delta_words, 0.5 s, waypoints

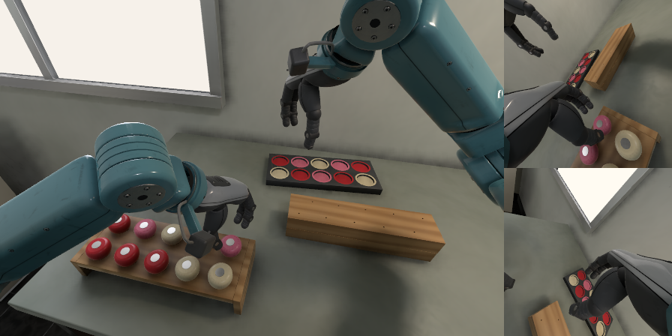R 83 208 378, 0 100 0, -28 0 96, 66, tips 15 7 124, 21 87 126, 4 87 125. L -38 339 259, 0 100 0, -61 0 -79, 45, tips 15 -17 125, 24 -77 125, 6 -77 125. Base. Head -16 38. Camera 441, 0 61 79, 100 0 0

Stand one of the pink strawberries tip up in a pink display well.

R right 0 open 1t500499500i500500500m500500500 L down 33 away 1 tipaway 0 close 1t500500500i500500500m501499500 B500500500 E499499
